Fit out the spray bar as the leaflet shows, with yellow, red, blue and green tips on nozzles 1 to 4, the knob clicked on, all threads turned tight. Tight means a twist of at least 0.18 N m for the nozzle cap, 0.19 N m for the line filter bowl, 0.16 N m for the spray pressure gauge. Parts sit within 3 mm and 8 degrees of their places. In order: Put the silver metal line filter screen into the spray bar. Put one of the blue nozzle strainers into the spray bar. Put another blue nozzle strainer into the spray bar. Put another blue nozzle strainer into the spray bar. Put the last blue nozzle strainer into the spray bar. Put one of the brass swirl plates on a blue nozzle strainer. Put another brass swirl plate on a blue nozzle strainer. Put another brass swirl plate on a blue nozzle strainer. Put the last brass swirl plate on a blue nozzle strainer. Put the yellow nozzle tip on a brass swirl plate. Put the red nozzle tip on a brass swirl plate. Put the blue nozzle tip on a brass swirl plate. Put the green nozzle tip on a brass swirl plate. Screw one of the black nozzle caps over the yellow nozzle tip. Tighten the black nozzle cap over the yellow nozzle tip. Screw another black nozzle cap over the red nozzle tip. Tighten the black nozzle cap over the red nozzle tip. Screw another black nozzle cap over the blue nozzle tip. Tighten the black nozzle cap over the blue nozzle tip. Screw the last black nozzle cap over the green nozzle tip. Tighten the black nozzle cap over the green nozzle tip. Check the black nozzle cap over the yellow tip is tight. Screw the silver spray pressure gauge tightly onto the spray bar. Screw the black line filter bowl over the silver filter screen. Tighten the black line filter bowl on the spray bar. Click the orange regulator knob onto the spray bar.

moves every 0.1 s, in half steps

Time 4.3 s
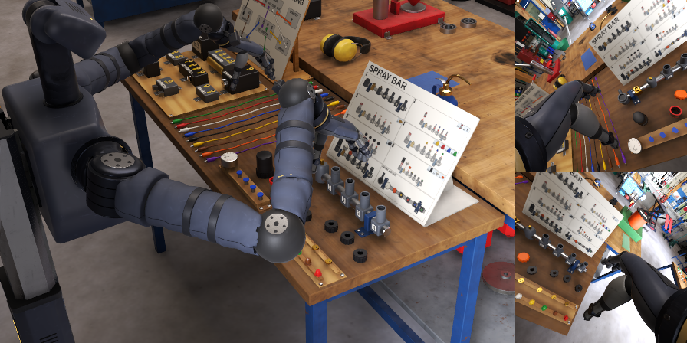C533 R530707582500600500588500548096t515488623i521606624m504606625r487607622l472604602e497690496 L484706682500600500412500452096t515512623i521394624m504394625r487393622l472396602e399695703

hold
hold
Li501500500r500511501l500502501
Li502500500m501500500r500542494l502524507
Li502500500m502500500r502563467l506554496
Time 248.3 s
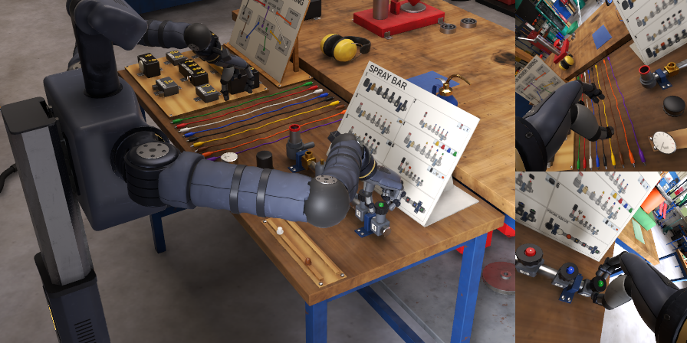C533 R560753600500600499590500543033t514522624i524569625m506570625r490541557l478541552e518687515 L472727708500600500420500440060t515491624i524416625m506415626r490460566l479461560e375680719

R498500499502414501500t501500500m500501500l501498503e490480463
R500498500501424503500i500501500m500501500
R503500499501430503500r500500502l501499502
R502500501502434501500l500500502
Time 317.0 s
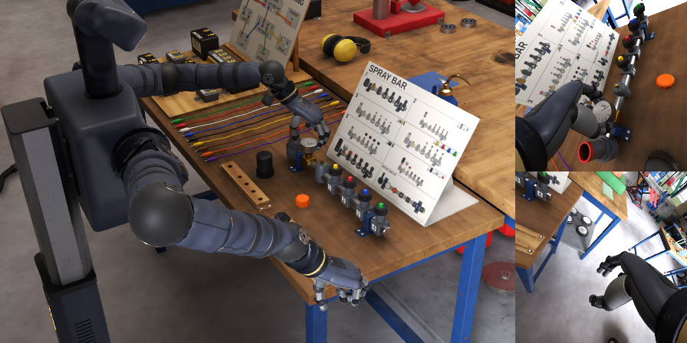C533 R525747513500600501596499528048t515515625i524578625m506578626r490540566l479539559e454651462 L521753676500600501405500531043t515481624i523423625m506423625r490459557l479460552e422713707

L500502500500590500500
L500500500500592500500
L499502497500598500500r499499499l500499499
L499502497500604500500
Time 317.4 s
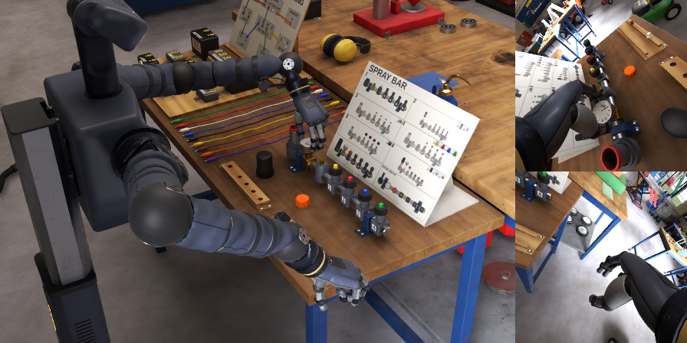C533 R525747513500600501596499528048t515515625i524578625m506578626r490540566l479539559e454651462 L521753676500600500446500584043t515482625i523423625m506423625r490458557l478459551e433711701

L499502497500606500500e595458438
L499502497500600500500t501486497i500507499m500507498
L499500497500562500500t501494500i500502500m500503500
L499500497502514501500t501500500i500499500m500499500
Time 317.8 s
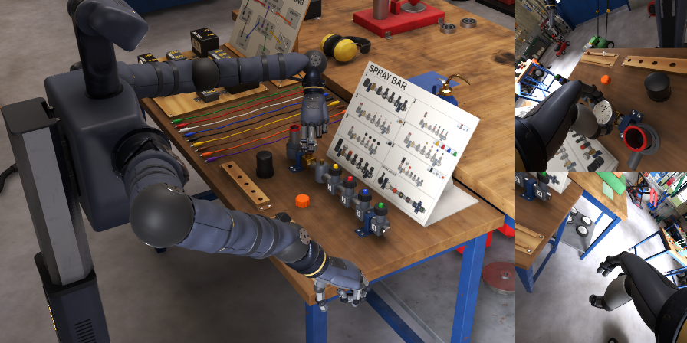C533 R526747512500600501596500528048t515515625i524578625m506578626r490540566l479539559e454651462 L521753676500600499509501600045t515484625i524424625m506424625r490457556l478458551e450703689

L498500499502460501500t500501500i500497500m500497500
L497502501502416501500i500497500m500496500e418532571
L497502503502396501500i500499500m500499500
L497500501500392500500
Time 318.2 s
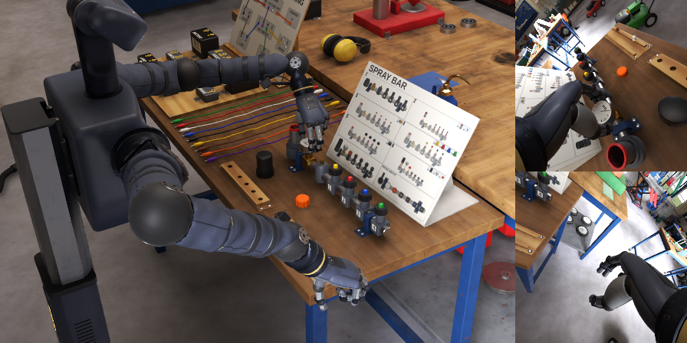C533 R525747513500600501596499528048t515515625i524578625m506578626r490540566l479539559e454651462 L521753676499600501452499588048t515485625i524422625m506421625r490457556l478458551e437708700

L500498500499396497500t500501500r500500502l500501501
L501498498499402497500t500501500
L499498497501406498500r500501502l500500501e455524514
L498500499501406498500l501500501e473550493
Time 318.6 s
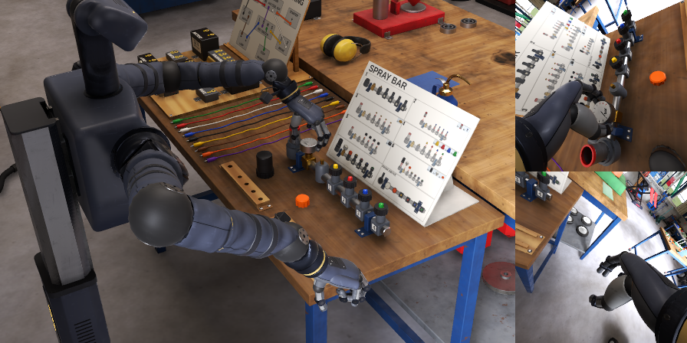C533 R525747512500600501596499528048t515515625i524578625m506578626r490540566l479539559e454651462 L521753676499600500406499534049t515485625i524422625m506421625r490458558l478459552e424711706

L499500502501404498500r500501501l501500501
L502500501501400498500l500500501
L502498501503396499500r500500501l500501501
L501500498502392501500
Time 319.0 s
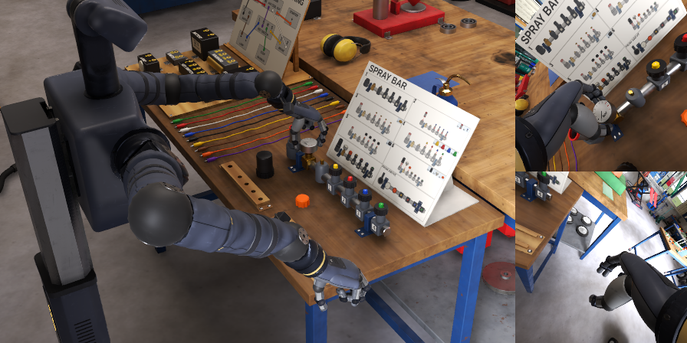C533 R525747513500600501596499528048t515515625i524578625m506578626r490540566l479539559e454651462 L521753676500600499408499460049t515486625i524421625m506422625r490459559l478460553e425719702

L501498498502392501500t500497500i500503500m500502500r500501507l501502507
L501498498503426499500t500495500i500501500m500505500l501501506
Lt500495500
L497500501502498501500t501498500i500501500m500501500
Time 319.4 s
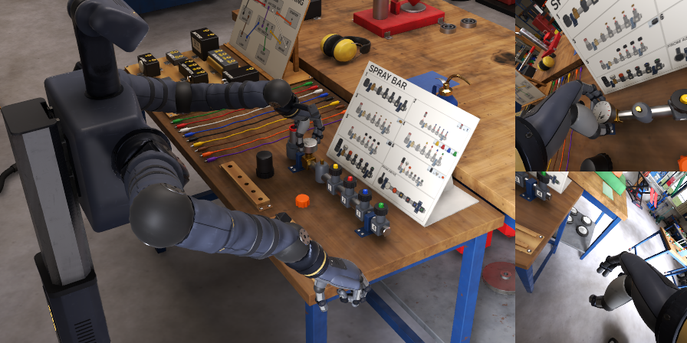C533 R526747512500600501596500528048t515515625i524578625m506578626r490540566l479539559e454651462 L521753676500600500433500426046t514484625i524422625m506423626r490460566l479461559e433722694

L497500501499508502500t502491499i500505500m500504499r500500499l500500499
L498500499499542502500t501485497i499508499m500507498r500500497l501500497
L500500500500582500500t500483496i499509498m500509497
L500500500500604500500t500482496i499510498m500510497r500500497l501499497
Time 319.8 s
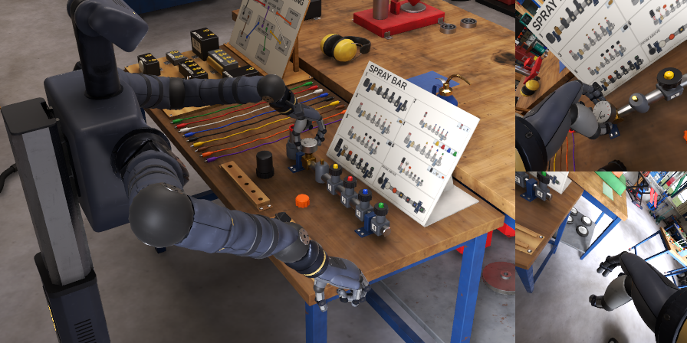C533 R526747512500600501596499528048t515515625i524578625m506578626r490540566l479539559e454651462 L521753676499600500409499458043t515482624i524424625m506424625r490460563l479461557e428721699

L498500499500608500500r500500497
L498500499498604499500l500500498e471462535
L500500500498598499500r500500497l500500498
L500500500498594499500
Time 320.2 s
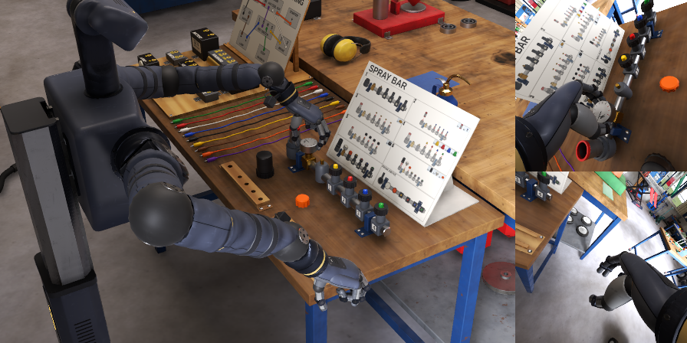C533 R525747513500600501596499528048t515515625i524578625m506578626r490540566l479539559e454651462 L521753676499600501405499532043t515482624i524424625m506424625r490460560l479460554e422714706

L498500499498594499500m500509498r500499497l500499498
L500500500498594499500
L500500500500598500500
L500500500500604500500t502482497r500499498l500499499
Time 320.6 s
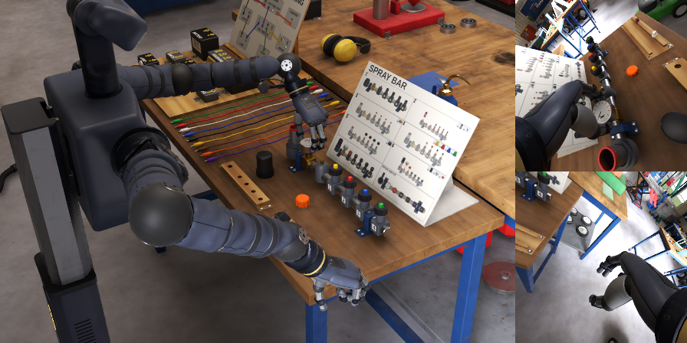C533 R525747513500600501596499528048t515515625i524578625m506578626r490540566l479539559e454651462 L521753676500600500450499586043t514482624i524424625m506424625r490459557l478459552e432712702

L500500500500606500500
L499500497500604500500t502483497i499509499e596448429
L499500497500574500500t501492499i500504500m500504499r500500501
L498498499500528500500t500499500i500499500m500499500
